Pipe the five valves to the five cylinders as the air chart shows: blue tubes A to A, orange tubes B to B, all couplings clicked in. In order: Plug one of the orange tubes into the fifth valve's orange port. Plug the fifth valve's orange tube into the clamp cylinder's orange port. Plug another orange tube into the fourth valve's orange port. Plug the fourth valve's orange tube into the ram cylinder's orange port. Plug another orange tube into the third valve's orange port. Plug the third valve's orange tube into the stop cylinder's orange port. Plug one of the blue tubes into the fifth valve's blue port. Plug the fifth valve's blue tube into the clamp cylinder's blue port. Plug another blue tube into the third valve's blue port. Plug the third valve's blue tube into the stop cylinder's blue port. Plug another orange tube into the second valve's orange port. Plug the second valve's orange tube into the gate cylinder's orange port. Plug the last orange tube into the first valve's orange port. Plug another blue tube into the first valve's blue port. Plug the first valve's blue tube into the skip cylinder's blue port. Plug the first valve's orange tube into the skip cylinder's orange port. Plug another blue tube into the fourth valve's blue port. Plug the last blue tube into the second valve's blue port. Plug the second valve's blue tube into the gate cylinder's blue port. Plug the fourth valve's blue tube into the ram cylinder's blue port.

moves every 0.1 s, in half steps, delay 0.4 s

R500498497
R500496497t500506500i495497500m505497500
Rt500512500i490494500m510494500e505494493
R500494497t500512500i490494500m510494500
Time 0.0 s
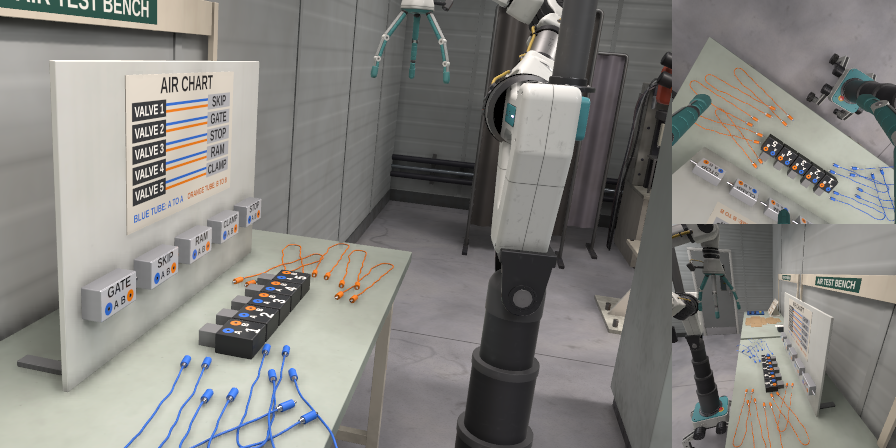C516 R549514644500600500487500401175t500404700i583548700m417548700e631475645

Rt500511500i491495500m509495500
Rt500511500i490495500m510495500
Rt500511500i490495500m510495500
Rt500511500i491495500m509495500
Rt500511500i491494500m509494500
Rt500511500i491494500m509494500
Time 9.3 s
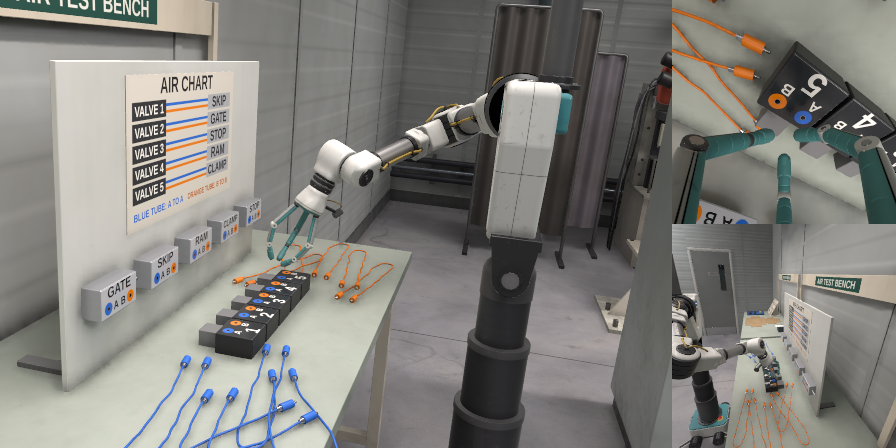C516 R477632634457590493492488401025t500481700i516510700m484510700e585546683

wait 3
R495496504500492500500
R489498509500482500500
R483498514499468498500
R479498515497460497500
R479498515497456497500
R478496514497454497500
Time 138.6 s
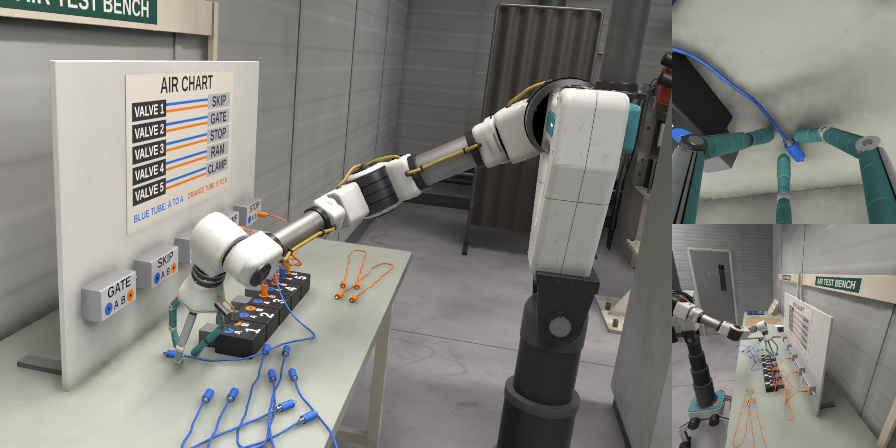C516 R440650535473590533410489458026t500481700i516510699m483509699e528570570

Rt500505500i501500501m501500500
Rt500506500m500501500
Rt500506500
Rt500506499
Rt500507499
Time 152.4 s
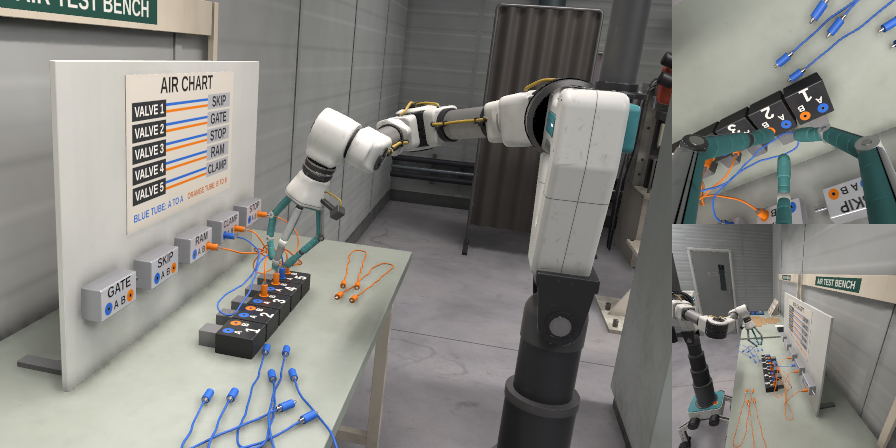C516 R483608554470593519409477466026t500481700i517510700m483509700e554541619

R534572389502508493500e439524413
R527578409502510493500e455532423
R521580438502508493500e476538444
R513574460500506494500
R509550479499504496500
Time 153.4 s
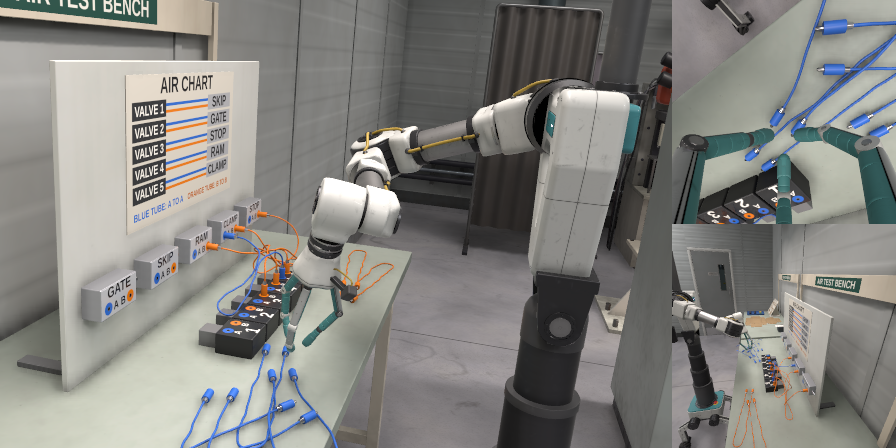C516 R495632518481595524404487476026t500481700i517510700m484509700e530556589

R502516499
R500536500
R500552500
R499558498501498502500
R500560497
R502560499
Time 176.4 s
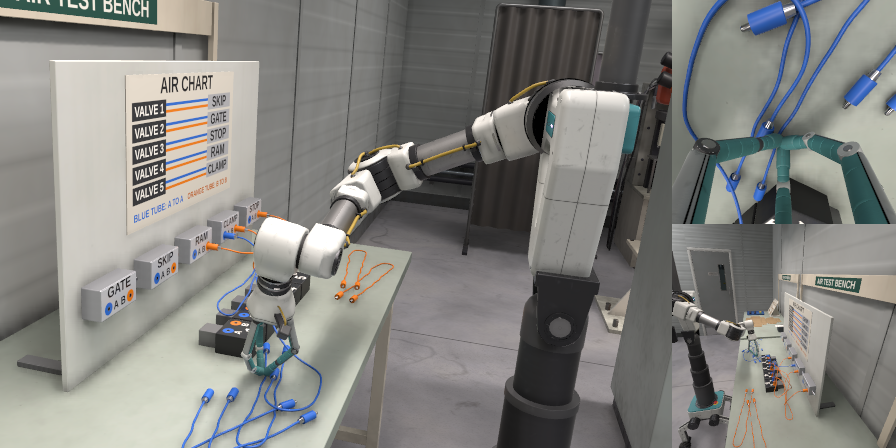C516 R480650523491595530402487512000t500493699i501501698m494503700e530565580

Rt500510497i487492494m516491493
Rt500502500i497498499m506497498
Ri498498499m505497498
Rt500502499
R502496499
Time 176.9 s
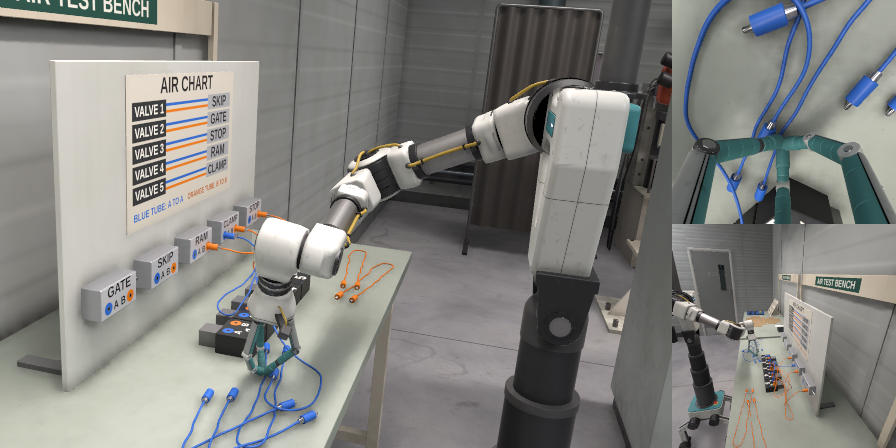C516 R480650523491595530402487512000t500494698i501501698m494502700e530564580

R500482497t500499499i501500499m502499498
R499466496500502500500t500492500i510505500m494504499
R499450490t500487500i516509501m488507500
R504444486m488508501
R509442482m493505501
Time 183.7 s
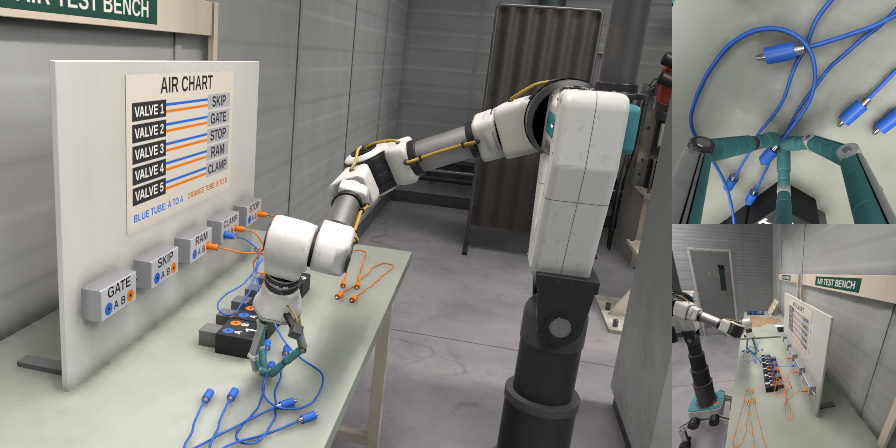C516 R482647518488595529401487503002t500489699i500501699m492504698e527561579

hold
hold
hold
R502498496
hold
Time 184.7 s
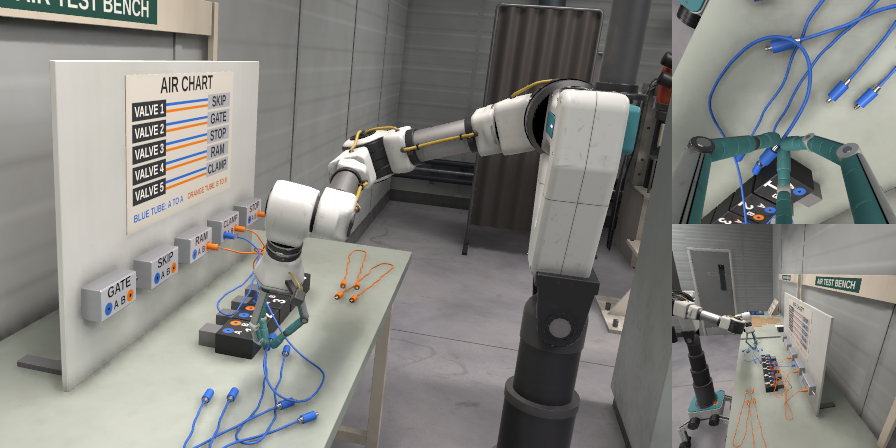C516 R482633518488595529401487503002t500489699i500501699m492505698e525555581

hold
hold
hold
hold
hold
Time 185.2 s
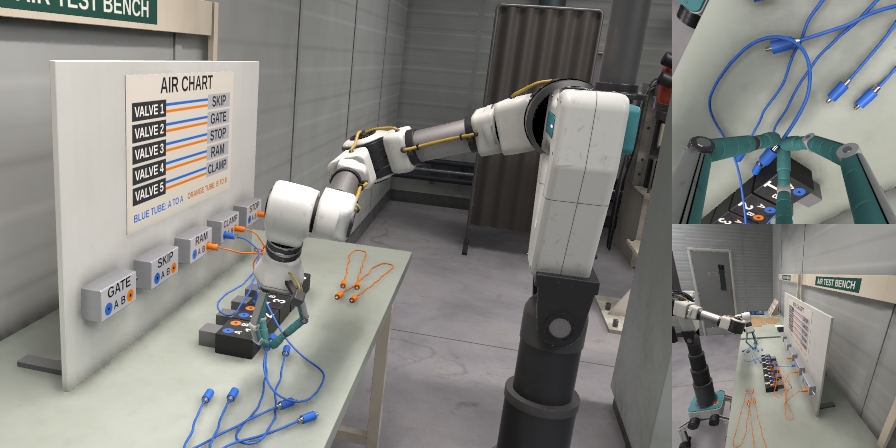C516 R482633518488595529401487503002t500489699i500501699m492505698e525555581

hold
hold
hold
hold
R502470499502496499500
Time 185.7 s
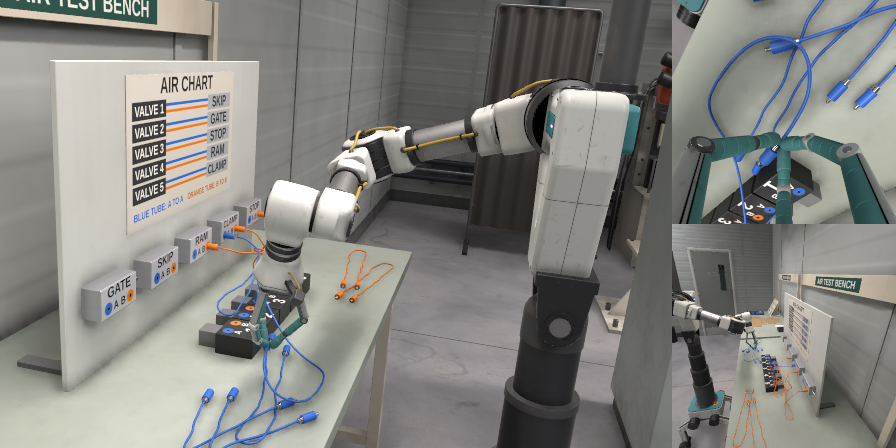C516 R482633518488595529401487503002t500489699i500501699m492505698e525555581

R498440501503492497500e487446509
R491404508503486497500e480412514
R485384516505482496500e479382518
R476370528505480496500e486368527
R470364536505480493500e494374526
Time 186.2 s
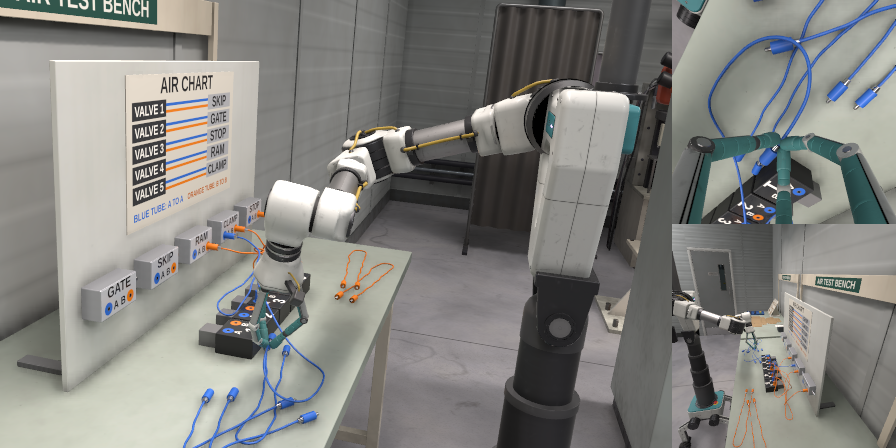C516 R482633518488595529401487502002t500489699i500501699m492505698e525554581

R464362547505480493500e506388535
R460364555505478493500e514384535
R457370563505478493500e521392537
R453372571506478495500t500506498i492494496m508496497e527400538
R452382580506480495500
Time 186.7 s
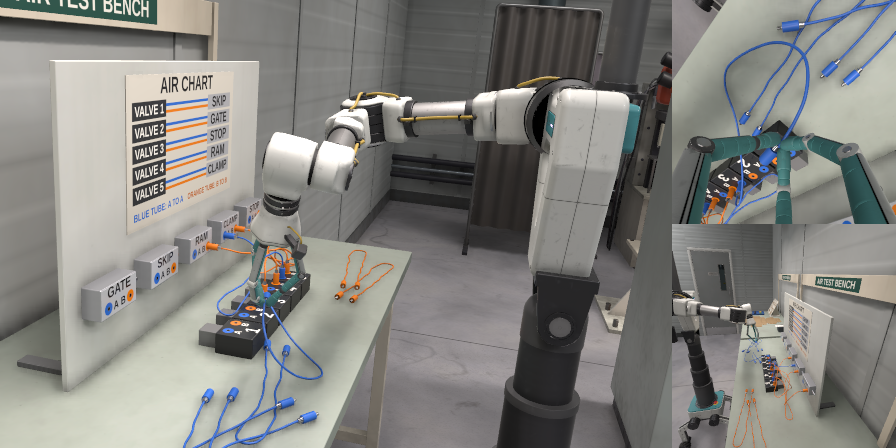C516 R478612522487594530401489491002t500489699i500501699m492505698e522534584

R452388588506480495500t500507498i491493495m509495497
R454394597506480495500t500508497i489492494m510494496
R456400603506478495500t500510497i488492494m512494496
R462404609506478495500t500506498i492494496m507496497
R464410615506478495500i493495497m506497498
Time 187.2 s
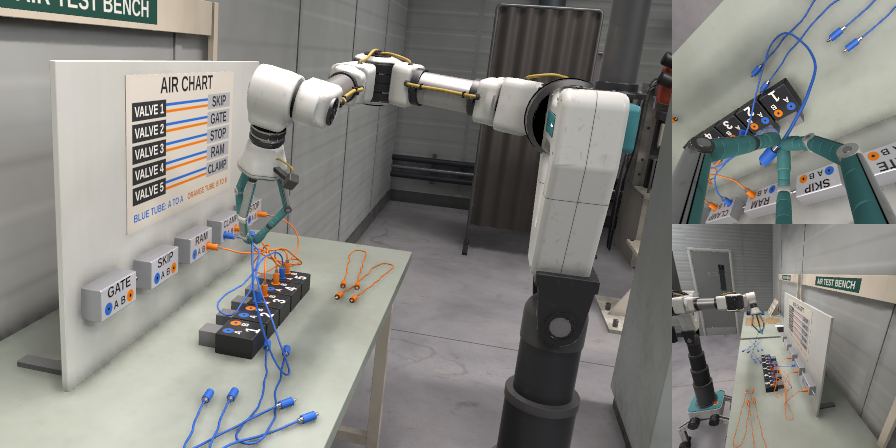C516 R469587534486594531403494476002t500489699i500501699m492504698e526513591

R470416622506478495500e546468548
R476420626506478495500e549470548
R481426629506478495500e551474548
R488430631506480495500e549482545
R492436633506480495500e552486545
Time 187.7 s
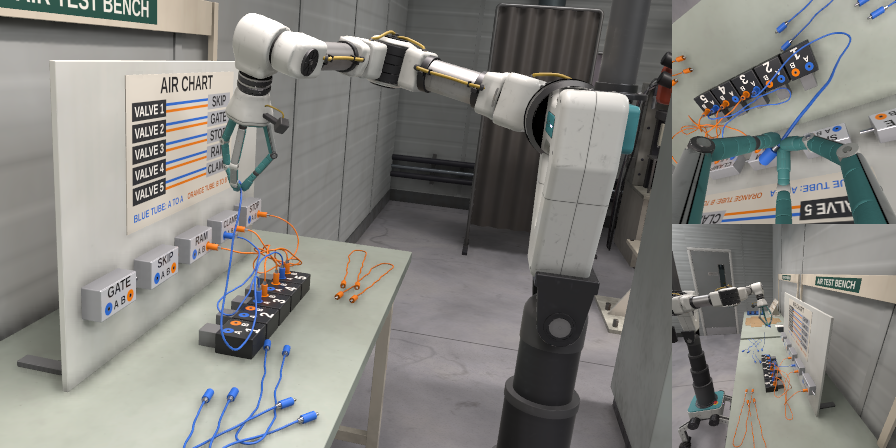C516 R460567555485594532408498462002t500489699i500501699m492504698e533505600

R498438636506480495500e550490544
R502442638506478495500e552490542
R504444641505478496500e552496542
R507448641505478496500e552494540
R510450641506478495500
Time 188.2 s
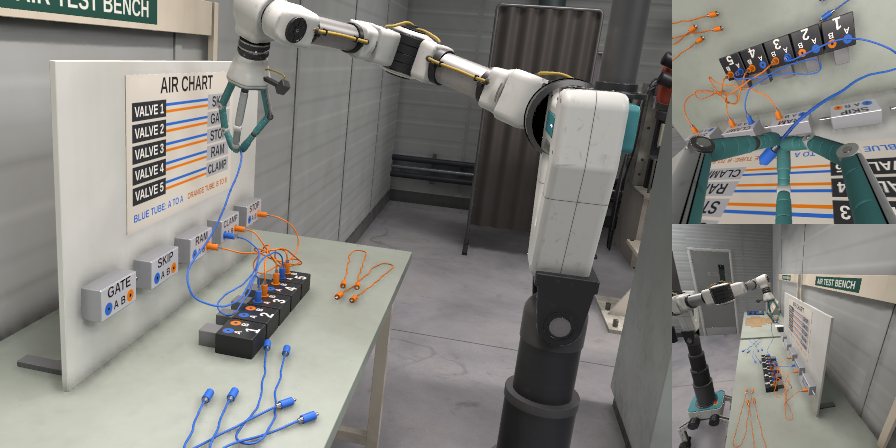C516 R456553581484593532414503449002t500489699i500501699m492504699e543500609

R513454641506478495500
R516458642506478495500
R518462645506480495500
R521466645507480496500e538500523
R523472644507478496500e534500521
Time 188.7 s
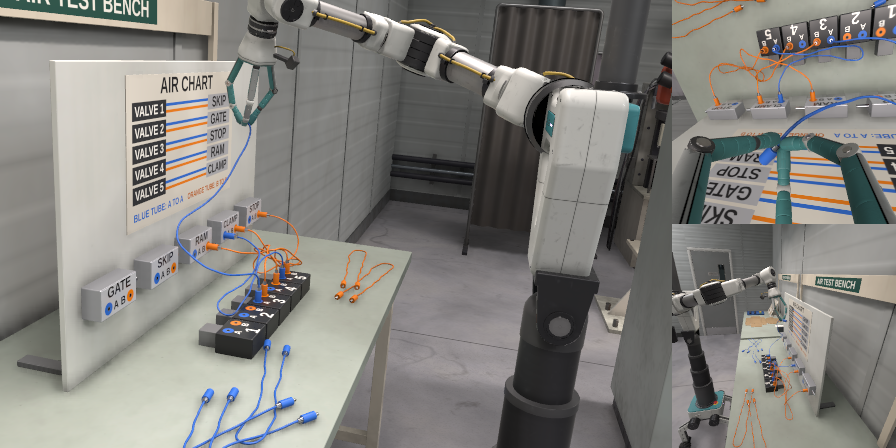C516 R456543609482593532423507437002t500489699i500501699m492504699e553498617

R524478645507478496500e531502518
R527488645506478495500e524510516
R527502645506478495500e520512514
R529526638506478495500e520524517
R531550629506478495500e521536519
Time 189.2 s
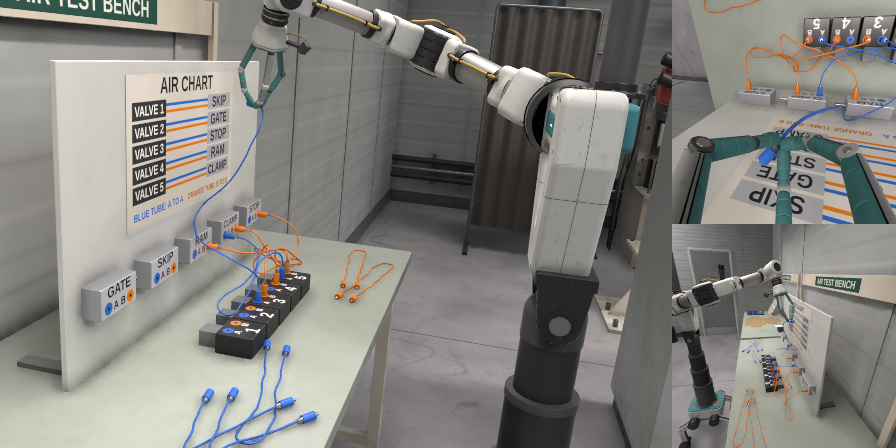C516 R459536638481593533433512427002t500489699i500501699m492504699e560498622

R534582605506478495500
R532606578506478495500
R533628545506480495500
R531636518507480496500
R533642498506478498500
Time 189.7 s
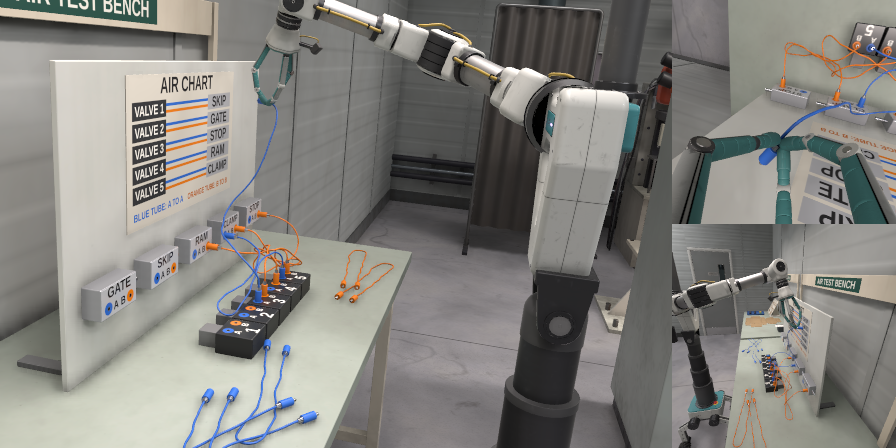C516 R463539666479592532446517418002t500489699i500501699m492504699e565500625

R532644486505478496500e555556527
R533644477505478496500e554552523
R533644471503478495500e548542517
R534644469503478495500
R531644468503478495500
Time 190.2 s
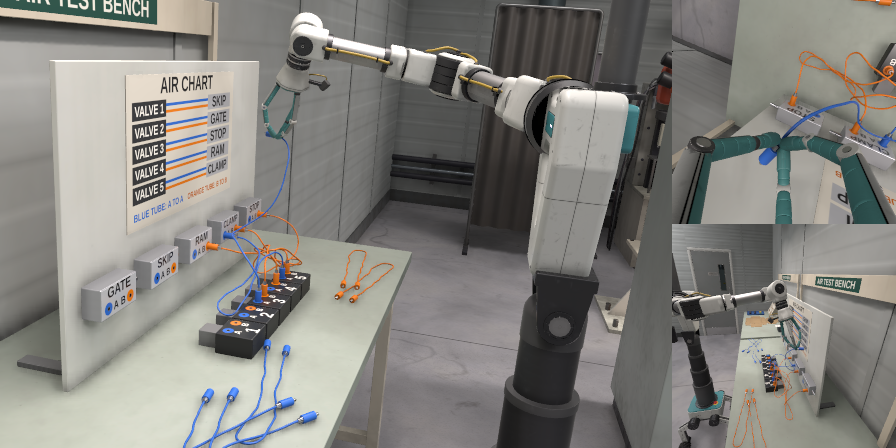C516 R469563677478592533458522412002t500489699i500501699m492504699e574512631

R522640471505478496500
R514634473505478496500m507496497
R507596481503484497500
R504554489i492494496
Ri493495496
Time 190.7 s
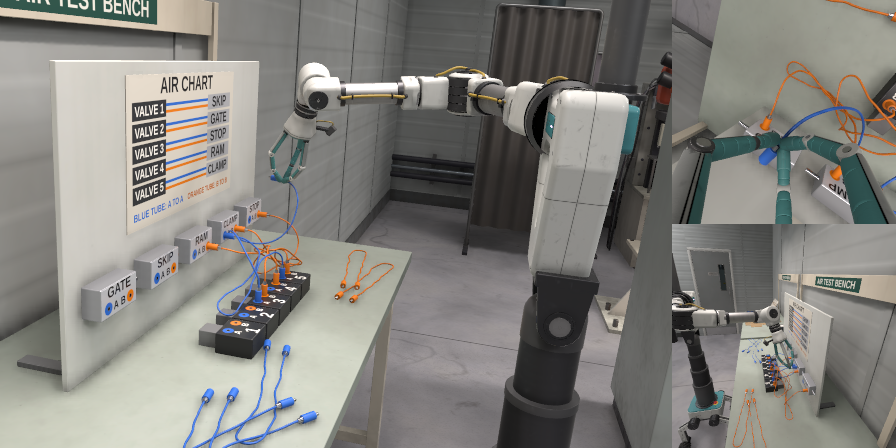C516 R475591673476592532473526407002t500489699i500501699m492504699e584521635

hold
hold
hold
hold
hold
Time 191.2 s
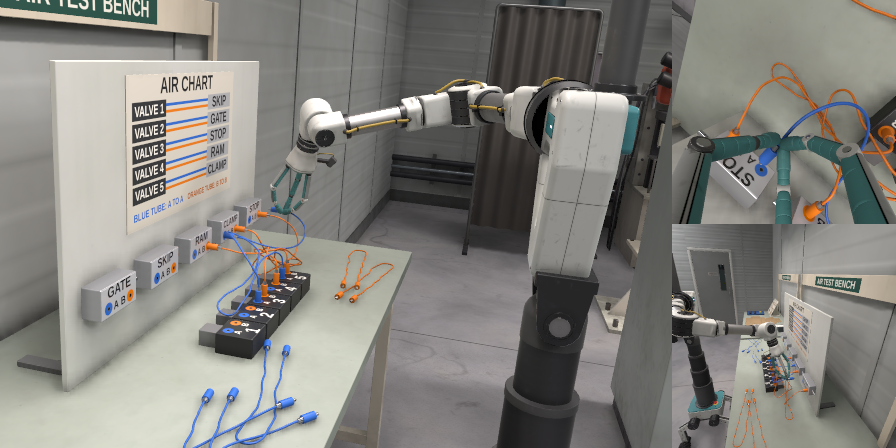C516 R476610670475591532482528406002t500489699i500501699m492504698e585527635

R503494497
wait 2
R486520496502496499500
R472544498502492499500
R459552498
R457542502
R470522502
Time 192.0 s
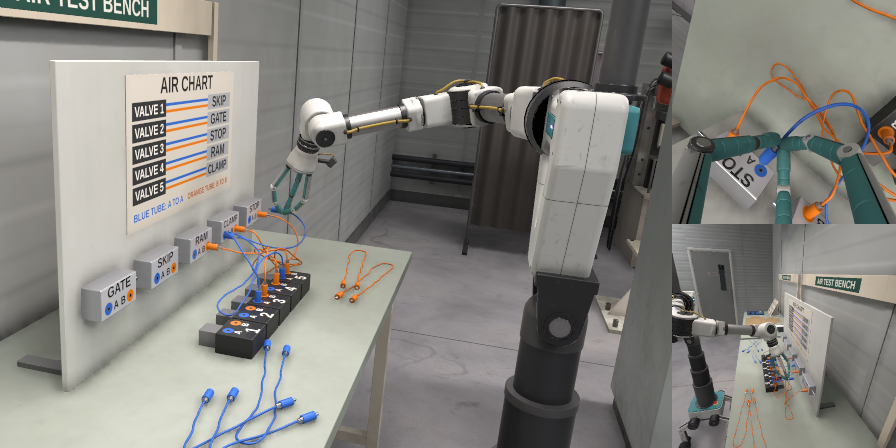C516 R476610670475591532483528406002t500489699i500501699m492504698e585527635

R484508500
R495500497
hold
hold
hold
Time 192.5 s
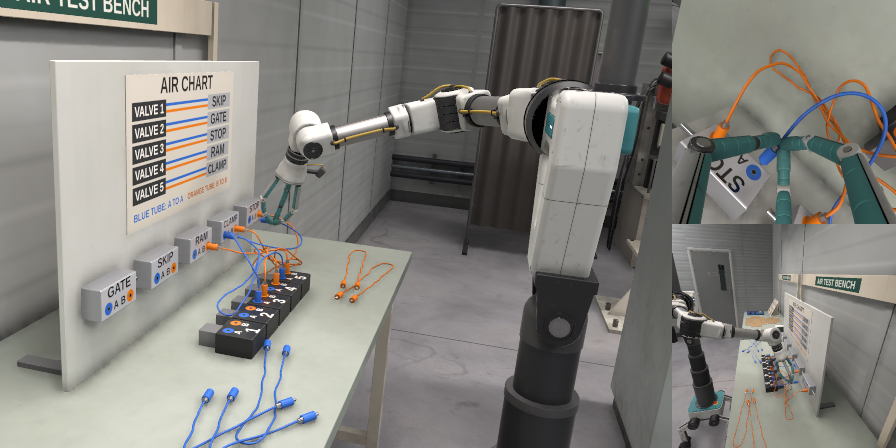C516 R469618670474592531486528405002t500489699i500501699m492504698e578530633

R496498498500498500500
R490498501
R484498503501496502500
R481498503
R484498503e479498491
R484496500501498502500
R486496502
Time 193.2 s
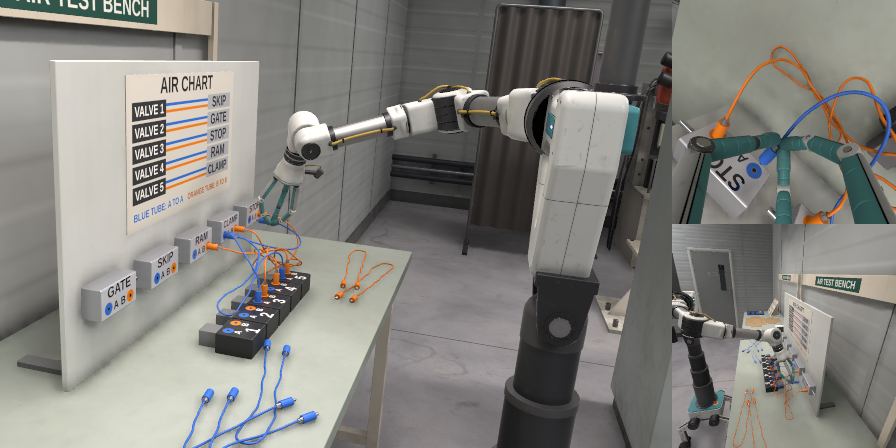C516 R468618671474591531487528405002t500489699i500501699m492504698e576530632

R487496500
R492498499
hold
hold
hold
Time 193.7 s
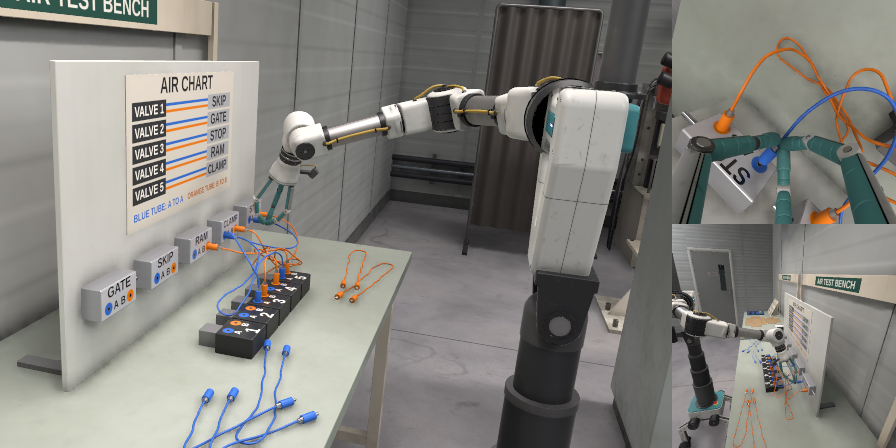C516 R464618672473591531488529405002t500489699i500501699m492504698e573530631

R502498499505496515500
R503500497508492528500
R499498498506492529500
R490494498
R482492497
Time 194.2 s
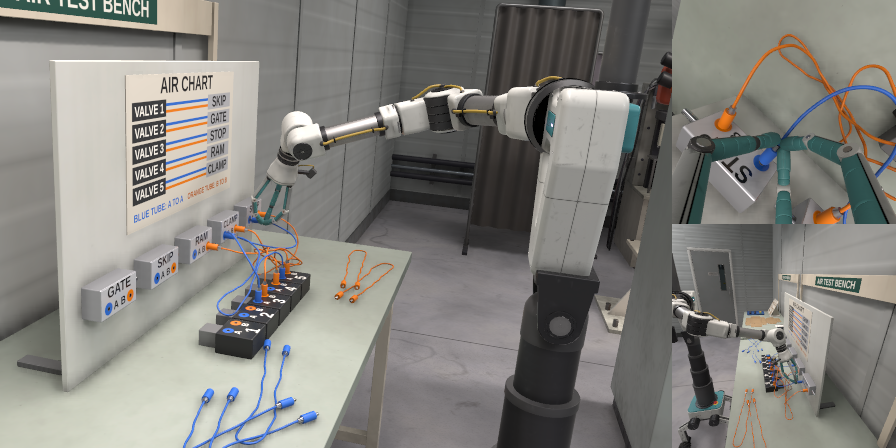C516 R463618672473591531488529405002t500489698i500501699m492504698e571530631

R476492497
R479490497
Rt500505499
hold
hold
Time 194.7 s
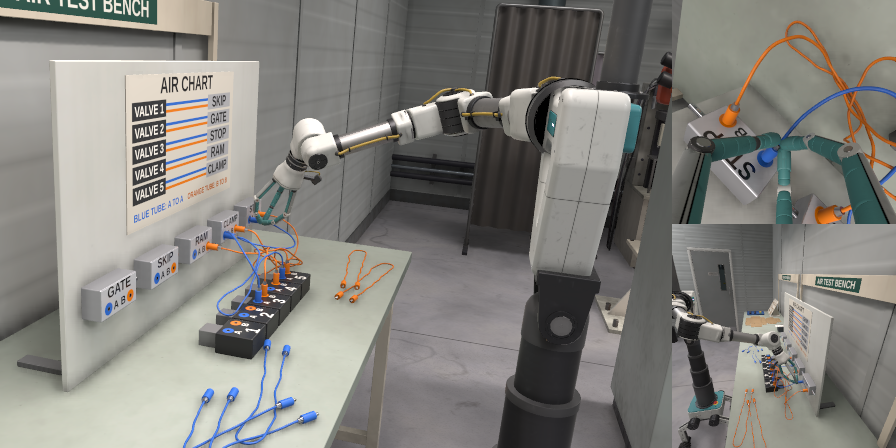C516 R462619673461586533487530405002t500489698i501502699m493505698e579532633

hold
R487494498
R483492496
hold
hold
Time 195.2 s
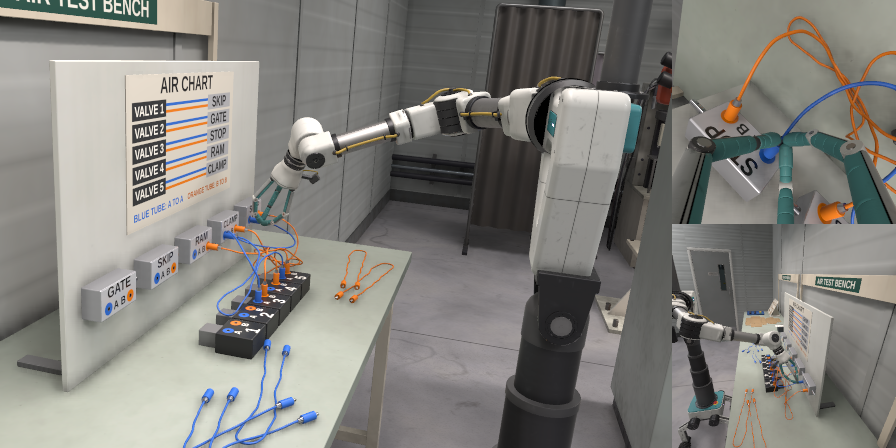C516 R461618673460586532487530405002t500489699i506502700m497504697e577532633

hold
hold
hold
R499496496
R503496495
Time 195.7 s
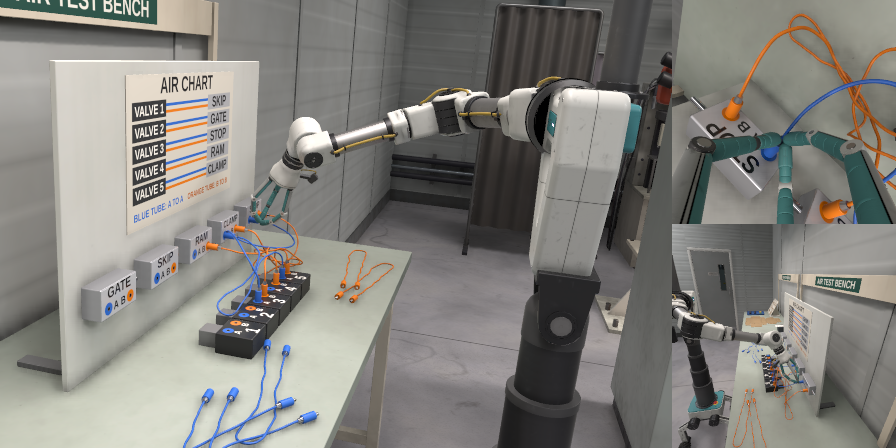C516 R460618673460586533487530405002t500489699i507502700m497504697e576532632

R509496495
R512498495
hold
Rm503498499
hold
hold
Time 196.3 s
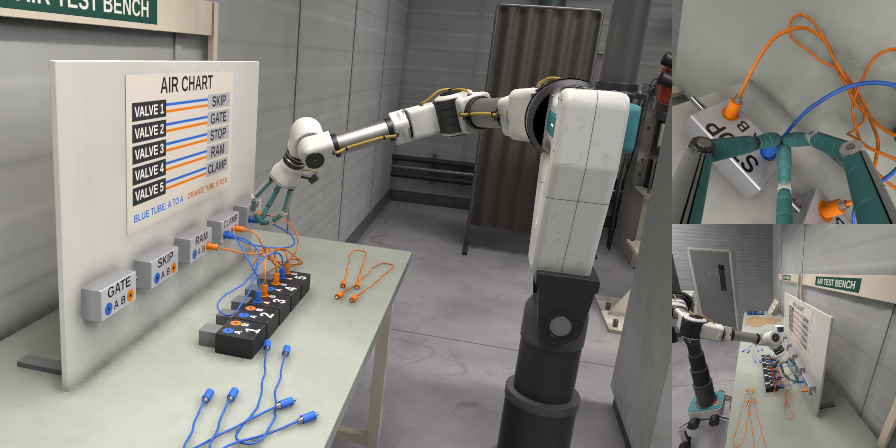C516 R460618672460586532487530405001t500489699i505502700m496503697e577532633

Rt500503498i492495496m503499499
Rt500498500i500500498m497502501
Rt500493501i510506500m491506502
Rt500491501i514508500m490507502
Rt500492501i515508501
Rt500497500i507503500
hold
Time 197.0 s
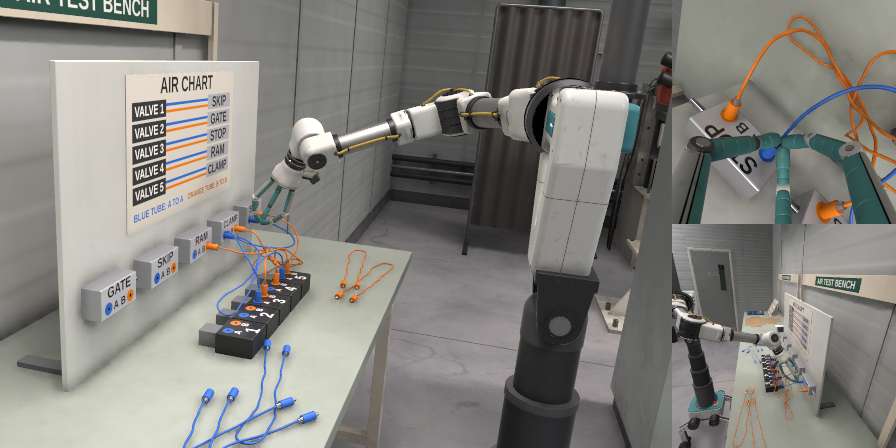C516 R461618672459585532487530405003t500489698i503502699m492503698e579532633

Ri499499500
hold
Ri499500500
R506488495
R515476490
R533466483
R556462473
R581468468496496498500
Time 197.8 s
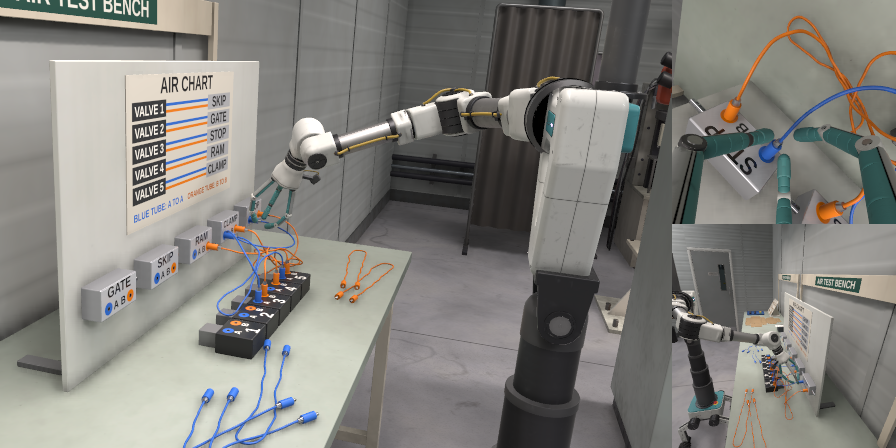C516 R461618672460586532487530405026t500481699i517509699m484510699e579532633

R602480466490490495500
R616494467484480490500
R622506467477472485500
R622516470472466482500
R620526471468462480500
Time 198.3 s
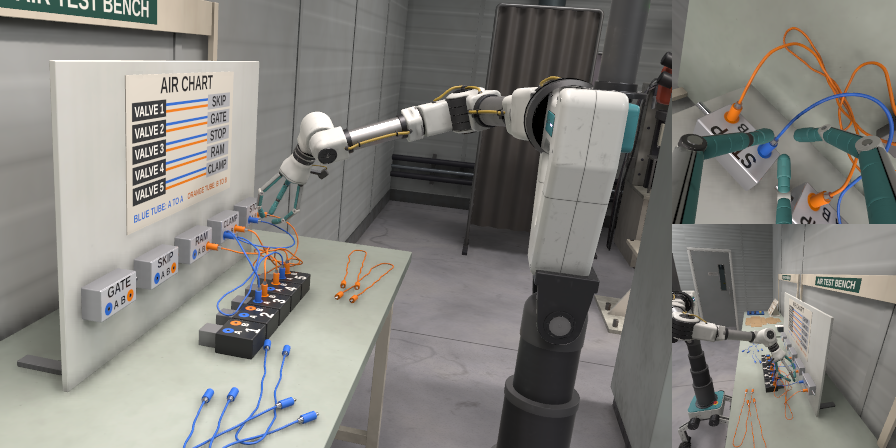C516 R468613669459585532488530405026t500481699i517510699m484510699e587530636

R619534473468460480500
R617542474468460480500
R610550478468460480500
R600558478466460479500
R582562482469462479500
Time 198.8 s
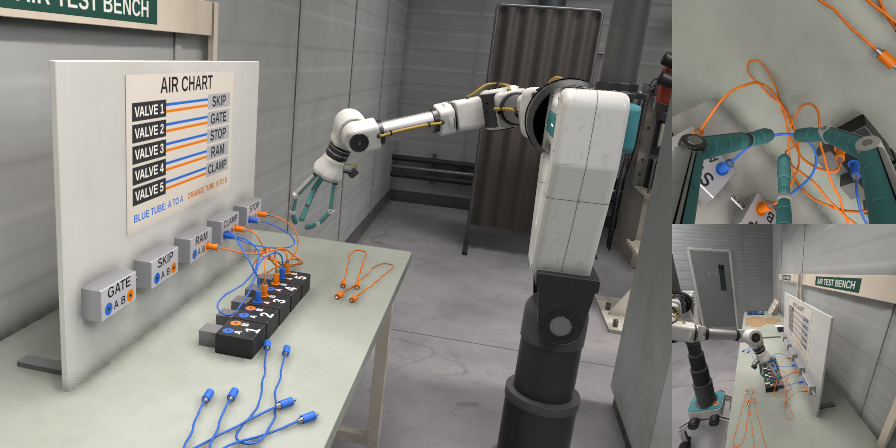C516 R491615663463592513507516402026t500481699i517510699m484510699e606527638

R561562485473468484500e457510502
R539552490481476487500e453510501
Re466504500
R510512497
R505502496499498498500
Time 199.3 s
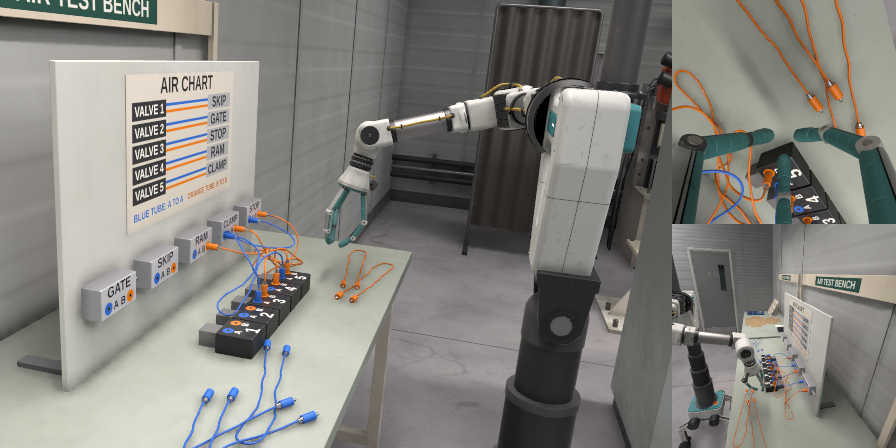C516 R512626657476596484533493406026t500481699i517510699m484510699e612527638

hold
hold
hold
R504516499
R507534499500498500500
